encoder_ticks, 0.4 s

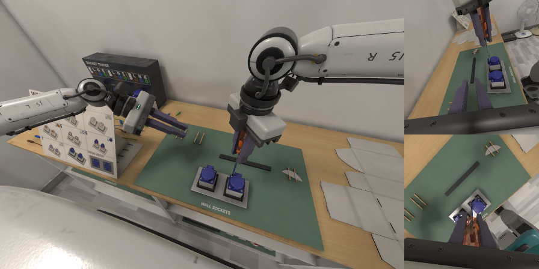R joints 114 14 -103 100 -67 80 133, 387 -9 220, -1 -1 -100, -78 -62 2, 25. L joints 47 81 -53 117 -54 48 -69, 430 188 216, 26 -79 -55, -96 -19 -19, 20. Torso joints 378. Base. Camera 144 25 546, 64 21 -74, 31 -95 0
3350,2207,875,3190,1288,2961,3561,25,2588,2971,1450,3384,1435,2589,1266,20,378,0,0,2048

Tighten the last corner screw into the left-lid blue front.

3352,2215,869,3205,1281,2949,3589,0,2589,2969,1450,3383,1433,2590,1269,20,377,0,0,2048
